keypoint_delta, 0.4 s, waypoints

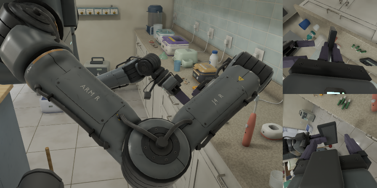R 224 366 680, -5 63 77, 71 57 -42, 94. L 180 409 744, 71 61 -34, 3 46 89, 16. Base. Camera 1435, 1 44 90, 100 -1 0

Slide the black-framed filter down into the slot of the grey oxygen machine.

R482483458514524497519512471 L510507588488516531507527565 B500500500
